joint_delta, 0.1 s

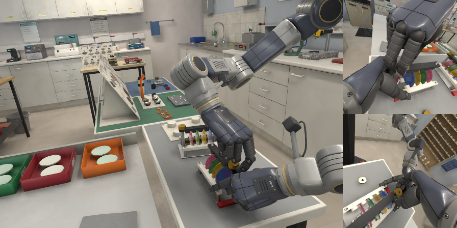R joints 13 58 -58 64 83 -93 -79, 476 -2 962, 0 0 -100, -50 87 0, 25, tips 15 27 124, 24 67 125, 6 66 125, -10 40 66, -21 39 59. L joints 71 14 -94 93 43 -38 28, 475 -6 896, 1 -76 -65, -100 -1 -1, 61, tips 15 4 125, 16 -99 126, 6 -45 63, -10 -43 56, -22 -42 51. Torso joints 658. Base. Camera 712 428 1274, -21 -91 -35, -96 25 -8

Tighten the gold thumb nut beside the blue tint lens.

R426564478378549409292501i500500500m500500500r500500500l500500500 L499500501500501498501485t500467500i501537501m500500500r500500500l500500500 B500500500
